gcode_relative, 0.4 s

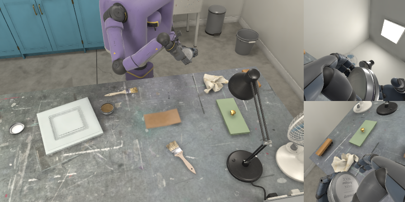R 475 -145 1138, -8 84 -54, 76 -30 -57, 83, tips 17 -16 101, 26 97 103, 7 97 103. L 472 -103 1110, 30 -92 25, -91 -35 -20, 70, tips 17 6 106, 26 -80 107, 7 -80 107. Camera 1020 -1233 2010, -40 56 -73, 81 58 -1

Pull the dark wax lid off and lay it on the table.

T1 G91 G1 X-2.2 Y18.9 Z-11.2
T2 G91 G1 X0.0 Y0.0 Z0.0 A0.0 B0.0 C0.0 S54.6
